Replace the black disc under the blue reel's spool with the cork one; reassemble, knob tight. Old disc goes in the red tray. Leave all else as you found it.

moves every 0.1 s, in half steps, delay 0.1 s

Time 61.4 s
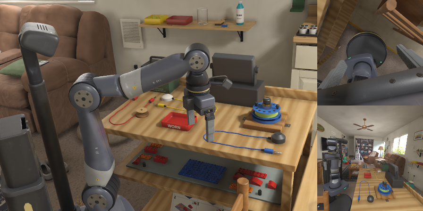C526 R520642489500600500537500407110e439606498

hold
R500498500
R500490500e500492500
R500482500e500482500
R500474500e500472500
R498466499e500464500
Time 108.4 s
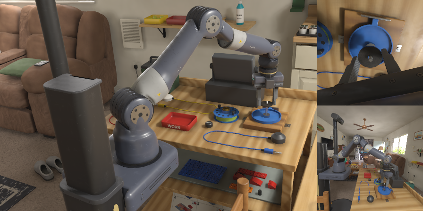C526 R596669584500600500600500496049e530572546

R435468505
R411488509
R400506508
R397514509
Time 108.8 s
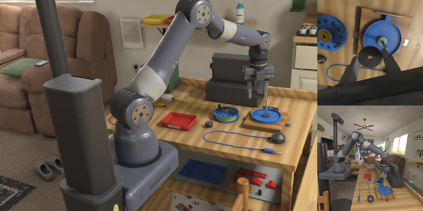C526 R584662586500600500600500496049e522563545

R396516511
R394518510
R395518508
R395518508
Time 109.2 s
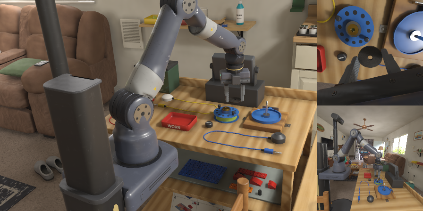C526 R561666588500600500600500496049e510555545

R399518510
R399518510
R397518509
R397516509
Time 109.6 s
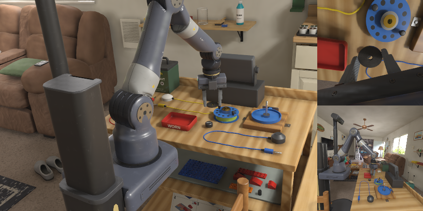C526 R539670590500600500600500496049e500550546

R399516510
R403516510
R411516507
R430512505
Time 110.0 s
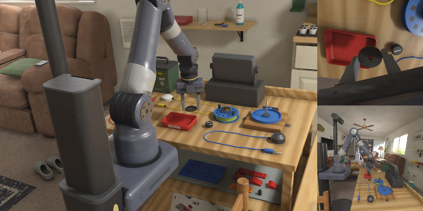C526 R517674593501600500600499496049e491548548

R453508504
R477504502
hold
hold
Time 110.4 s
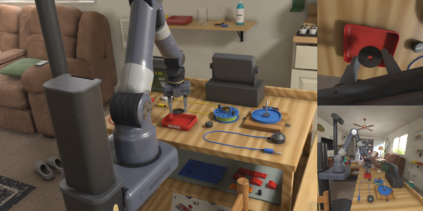C526 R506676594500600500600500496049e486548550

hold
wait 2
R503500499
hold
hold
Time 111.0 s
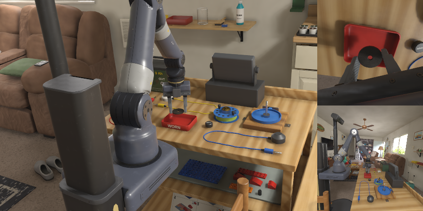C526 R506676594500600500600500496049e486548550

hold
R500516500
R500534504
R500544504
R500546500
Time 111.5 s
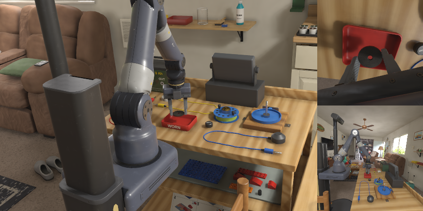C526 R506680595500600500600500496049e488550553

R499540497
R499530497500500500509
R500514500
hold
